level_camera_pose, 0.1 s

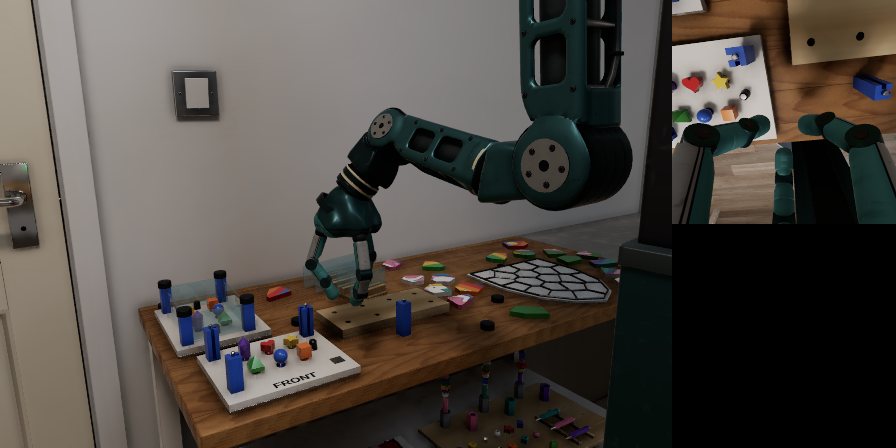R 13 274 754, 0 100 0, 99 0 -13, 32, tips 0 -24 152, 21 12 152, -21 12 152. Base. Camera 381, -1 22 98, 100 3 0
R503569439500600500599500487032t500500500i500500500m500500500 B500500500

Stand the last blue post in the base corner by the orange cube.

R515569448500600500595500469032t500501500i499500500
